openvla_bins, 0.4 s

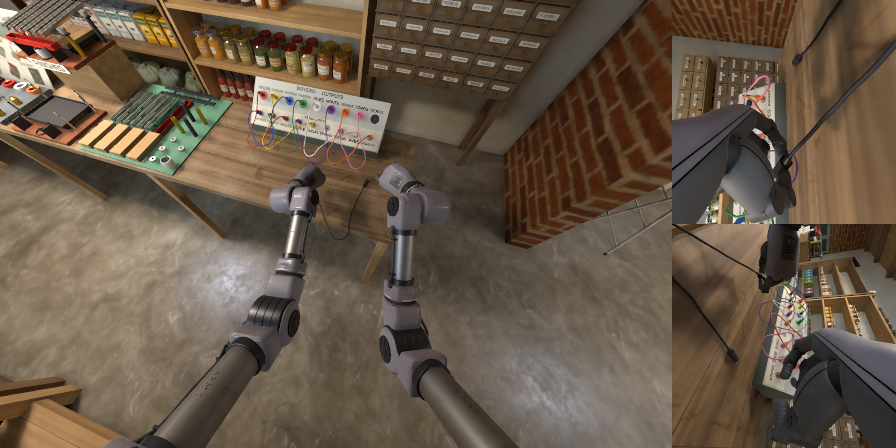R 184 -139 710, 33 -28 90, -83 -55 13, 13, tips 15 27 108, 23 65 110, 5 44 74, -11 40 66, -27 38 60. L -95 -168 832, -26 -32 91, -88 46 -8, 3, tips 15 -34 108, 22 -57 109, 5 -45 62, -12 -43 55, -28 -40 51. Base. Head 0 63. Camera 1538, 0 -45 -89

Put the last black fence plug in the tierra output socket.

113 133 193 128 130 134 36 128 128 128 128 128 128 128 128 128 128 128 128 128 128 128 128 128 128 128 128 128 0 128 128 128 128 128 128 128 128 128 128 128 128 128 128 128 128 128 128 128 128
